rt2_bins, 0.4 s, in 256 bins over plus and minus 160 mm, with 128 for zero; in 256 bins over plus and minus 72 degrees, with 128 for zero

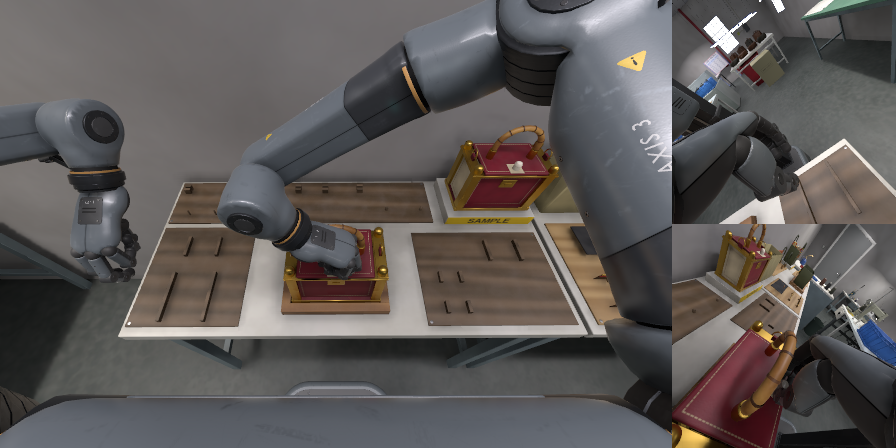R 357 3 935, -1 0 -100, -7 -100 0, 8, tips 17 36 123, 25 60 124, 6 59 124, -13 40 60. L 352 370 971, 0 0 -100, 100 1 0, 32, tips 17 -23 123, 26 -71 125, 6 -71 125, -13 -41 66. Base. Head 0 55. Camera 122 0 1404, 57 0 -82, 0 -100 0

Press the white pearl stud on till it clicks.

0 128 127 129 128 128 127 255 128 123 130 128 131 129 128 130 129 128 130 126 128 128 128 128 128 128 172 128 128 128 128 128 128 128 128 128 128 128 128 128 128 128 128 128
